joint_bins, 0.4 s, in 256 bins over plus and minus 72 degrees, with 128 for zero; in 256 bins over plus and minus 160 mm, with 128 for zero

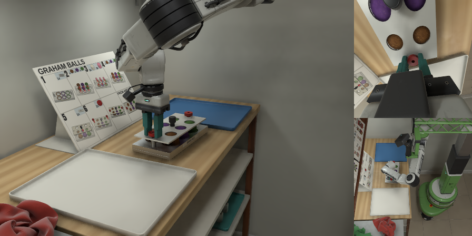R joints -82 80 121 123 -64 -70 51, 596 107 74, 1 0 -100, -99 16 -1, 29. Torso joints 544. Base. Camera 128 958 448, 39 -86 -32, -91 -41 -1

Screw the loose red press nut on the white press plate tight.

131 132 131 128 126 134 209 0 128 128 128 128
